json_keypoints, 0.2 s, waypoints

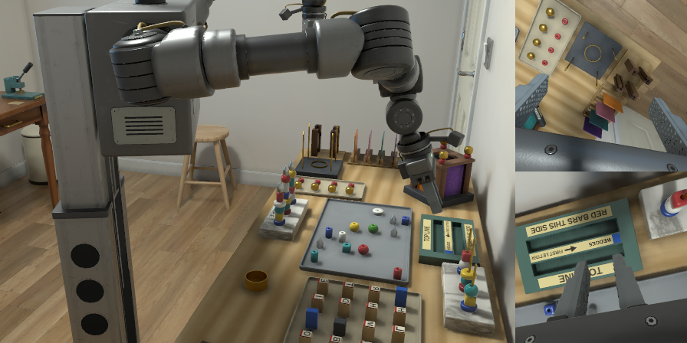R 639 -143 117, 38 -15 -91, -37 -93 0, 26. L 447 380 334, 0 0 -100, 0 100 0, 110. Camera 200 -1146 592, 6 93 -36, 100 -6 0
{"right": {"points": [593.1, -124.8, 226.1, 647.1, -121.1, 116.5, 630.1, -164.2, 116.5]}, "left": {"points": [447.1, 379.9, 453.6, 447.2, 445.0, 333.6, 447.1, 315.0, 333.5]}}

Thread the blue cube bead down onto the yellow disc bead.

{"right": {"points": [587.6, -79.4, 205.7, 641.4, -76.1, 96.0, 624.1, -119.0, 96.0]}, "left": {"points": [447.1, 380.0, 453.5, 447.2, 444.9, 333.5, 447.1, 314.9, 333.5]}}
